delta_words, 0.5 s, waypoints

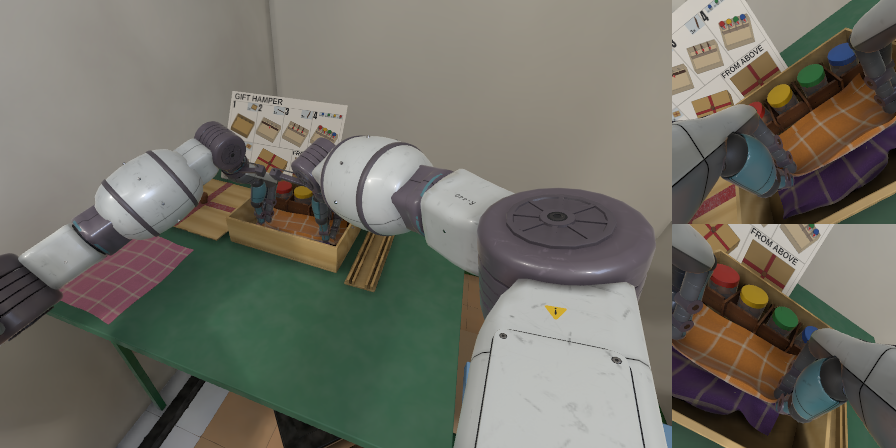R -16 525 659, -5 99 -13, 37 14 92, 0, tips 19 48 154, 29 62 155, 7 63 155. L -192 523 728, -5 99 -13, -37 -14 -92, 0, tips 21 -49 154, 33 -63 155, 6 -61 154. Base. Camera 1376, 1 60 80, 100 -1 0

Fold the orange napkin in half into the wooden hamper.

R left 1 down 3 near 4 tipaway 0t506531488i500481491m500489494 L left 2 down 3 near 3 tipaway 0t504470487i496520491m501508496 B500500500
